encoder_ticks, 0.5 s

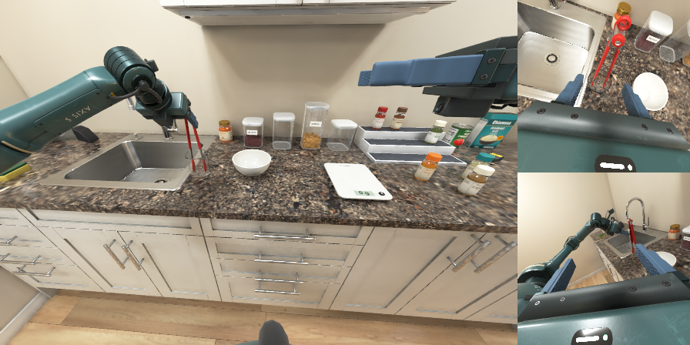R joints 59 45 -6 123 -72 66 5, 379 -125 1276, 31 95 -7, 94 -31 -11, 110. L joints 97 49 -72 94 -118 81 -133, 617 271 1132, 72 4 -69, 7 -100 1, 70. Torso joints 347. Camera 118 6 1295, 83 5 -55, 7 -100 0
2716,2554,1978,3444,1224,2798,2106,110,3157,2607,1225,3119,711,2970,535,70,347

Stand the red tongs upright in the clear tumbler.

2716,2554,1977,3444,1224,2798,2106,110,3209,2628,1254,3175,757,3049,550,70,347
